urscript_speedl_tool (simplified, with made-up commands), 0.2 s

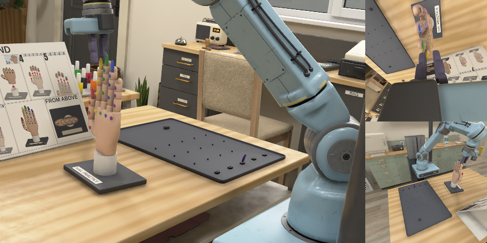R -170 181 1131, 16 98 -13, -76 3 -65, 13. Base. Camera 466, 3 27 96, 100 -10 0

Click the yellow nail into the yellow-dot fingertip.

speedl(in_tool([-0.002, -0.010, 0.001, 0.00, 0.00, 0.00]), a=5)
rq_move(209)
set_base([0.000, 0.000, 0.00])
